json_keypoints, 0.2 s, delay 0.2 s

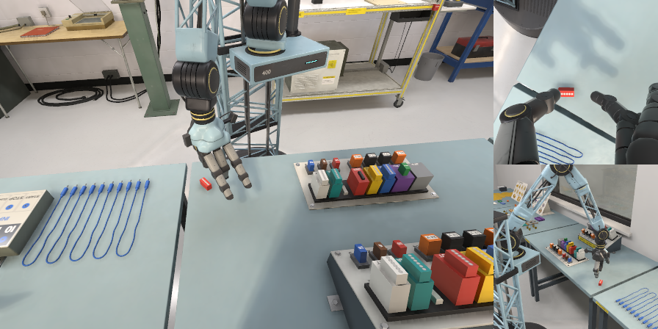R 435 -382 79, 1 1 -100, 97 23 1, 55, tips 0 -40 176, 30 125 157, 0 38 178, -30 123 159. Camera 964 -509 585, -67 30 -68, 44 90 -3
{"arm": {"points": [434.5, -382.7, 198.9, 398.8, -390.2, 78.6, 472.0, -373.0, 79.2], "thumb": [0.0, -40.4, 176.0], "index": [30.3, 124.6, 156.9], "middle": [0.0, 38.2, 177.8], "ring": [-30.3, 122.8, 158.8]}}

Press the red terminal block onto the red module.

{"arm": {"points": [419.9, -409.8, 181.3, 384.1, -419.3, 61.2, 456.4, -399.6, 61.4], "thumb": [0.0, -40.3, 176.1], "index": [30.3, 124.8, 156.8], "middle": [0.0, 38.8, 177.8], "ring": [-30.3, 125.0, 156.7]}}
